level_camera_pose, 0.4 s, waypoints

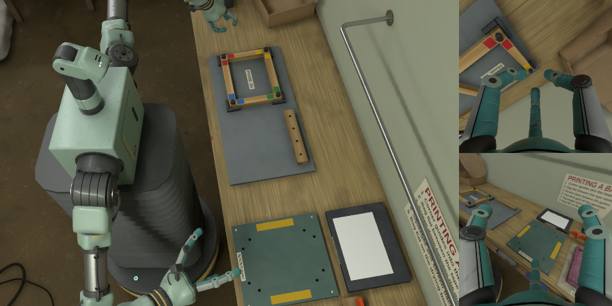R -101 1061 322, 74 25 62, 52 38 -77, 142, tips 0 -82 147, 71 41 147, -71 41 147. L -78 1166 1264, 43 87 26, -20 -19 96, 34, tips 0 25 146, 22 -13 146, -21 -13 147. Base. Camera 1347, -5 86 51, 100 6 0
R475765330574525562552538423142t500500500i500500500m500500500 L480791566543587526480481596034t500500500i500500500m500500500 B500500500

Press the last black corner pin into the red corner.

done
